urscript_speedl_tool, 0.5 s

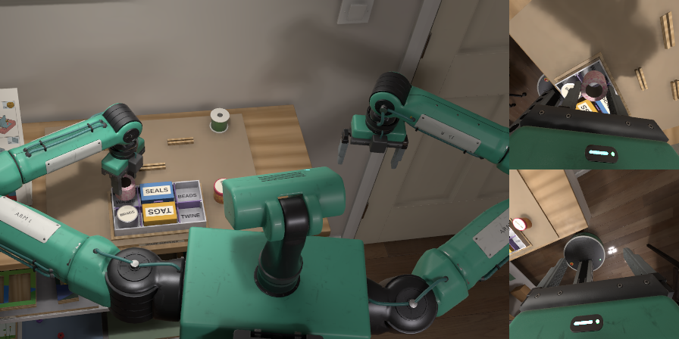R 380 1266 1065, 0 100 0, 100 0 -3, 110. L -169 1466 1115, 0 100 -1, 48 1 88, 50. Base. Camera 1570, 8 78 62, 100 -10 0

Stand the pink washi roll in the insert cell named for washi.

speedl(in_tool([0.000, 0.000, 0.000, 0.00, 0.00, 0.00]), a=5) # right
rq_move(0) # right
speedl(in_tool([-0.001, -0.002, 0.044, 0.00, 0.00, 0.00]), a=5) # left
rq_move(149) # left
set_base([0.000, 0.000, 0.000])
